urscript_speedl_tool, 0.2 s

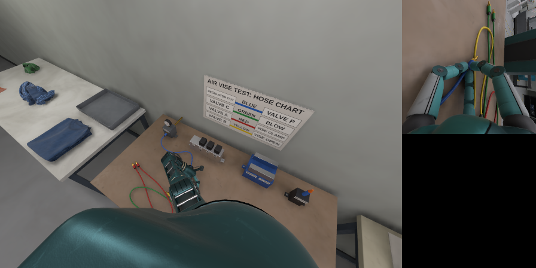R -32 829 217, 38 56 -74, -65 -42 -64, 8, tips 0 -11 152, 11 6 153, -11 6 152. Base. Camera 846, 0 80 60, 100 0 0

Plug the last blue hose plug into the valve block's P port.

speedl(in_tool([0.000, 0.000, 0.000, 0.00, 0.00, 0.00]), a=5)
rq_move(255)
set_thumb([0.000, 0.017, -0.012])
set_index([-0.021, -0.011, -0.011])
set_middle([0.022, -0.012, -0.013])
set_base([0.000, 0.000, 0.00])
